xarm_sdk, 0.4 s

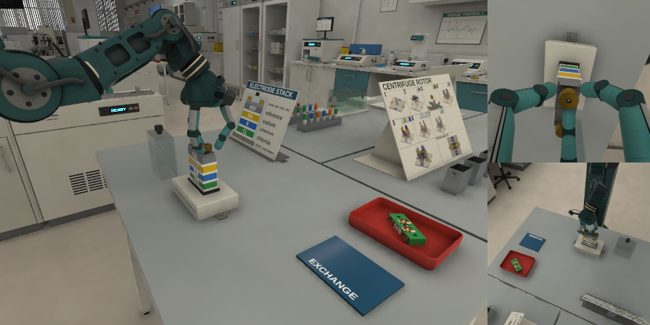R 541 153 162, -1 0 -100, -95 32 1, 36, tips 0 -26 152, 22 13 152, -23 13 152. Base. Camera 328 -419 385, 43 80 -41, 88 -48 0
arm.set_servo_cartesian([540.7, 153.1, 162.2, 179.6, 0.1, -108.8])
arm.set_gripper_position(205)
arm.move_thumb(0.0, -25.7, 152.0)
arm.move_index(22.3, 12.9, 152.1)
arm.move_middle(-23.3, 13.5, 152.4)
base.move(0.0, 0.0, 0.0)

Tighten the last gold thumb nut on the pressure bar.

arm.set_servo_cartesian([507.3, 139.6, 164.0, 179.9, 0.4, -93.9])
arm.set_gripper_position(209)
arm.move_thumb(0.0, -26.3, 152.1)
arm.move_index(23.5, 13.0, 152.1)
arm.move_middle(-22.8, 13.3, 152.2)
